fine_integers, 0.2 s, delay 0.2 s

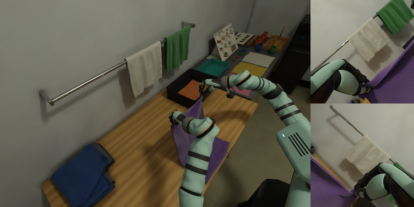R 665 -122 1111, 42 15 -90, 90 7 43, 0, tips 10 32 105, 18 38 104, 7 44 106. L 667 111 1093, 42 -15 -90, -90 9 -43, 0, tips 12 -31 106, 18 -43 106, 2 -43 106. Base. Camera 390 486 1644, 53 -51 -68, -74 -66 -9
66519,-12158,111081,19162,21332,5899,0,1018,3187,10465,1783,3846,10409,735,4391,10620,66664,11110,109261,-18992,21412,-5849,0,1160,-3120,10560,1805,-4330,10587,214,-4342,10608,0,0,0

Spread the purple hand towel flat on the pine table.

69987,-12196,111022,19198,21367,5876,0,1689,6350,8821,1503,2206,9457,388,3159,9950,70132,11097,109274,-19001,21452,-5832,0,1744,-6644,8695,1517,-2033,9388,414,-3151,9880,-2,10,1
